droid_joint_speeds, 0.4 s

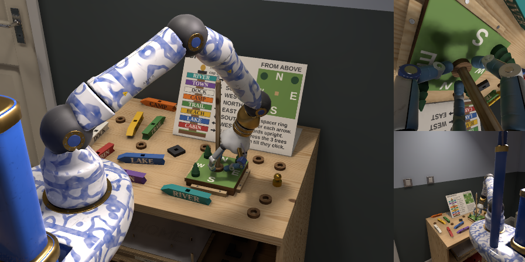R joints 39 56 3 88 23 53 -144, 477 -211 808, 2 42 -91, 0 91 42, 37, tips 0 -20 142, 27 14 146, -26 14 146. Torso joints 558. Base. Camera -708 -615 1666, 80 32 -51, 37 -93 -2

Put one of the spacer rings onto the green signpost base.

[0.02, -0.06, 0.02, 0.03, 0.00, 0.03, 0.00, 0.59, 0.000, -0.028, 0.004, 0.000, 0.000, 0.000, -0.001, -0.003, -0.001, 0.000, 0.000, 0.000, 0.000]
